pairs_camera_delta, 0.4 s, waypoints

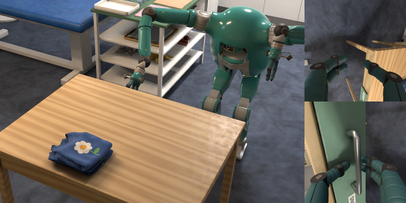R -135 -27 2357, -39 85 -34, 22 45 87, 23, tips 0 -20 144, 12 20 147, -12 20 147. L 581 -120 2130, -21 96 18, -40 8 -91, 35, tips 0 27 145, 12 -26 147, -12 -26 146. Base. Camera 1978, 2 -84 -55

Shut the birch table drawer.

R: position x=+3 y=-6 z=+3 rotation rx=-0.1 ry=+0.1 rz=+0.2 grip=+29 thumb thumb_x=+0 thumb_y=-24 thumb_z=+1 index index_x=+0 index_y=+7 index_z=+0 middle middle_x=+0 middle_y=+7 middle_z=+0 | L: position x=+0 y=+0 z=+0 grip=-1 thumb thumb_x=+0 thumb_y=+0 thumb_z=+0 index index_x=+0 index_y=+1 index_z=+0 middle middle_x=+0 middle_y=+0 middle_z=+0 | base forward=+0 left=+0 turn_left=+0.0
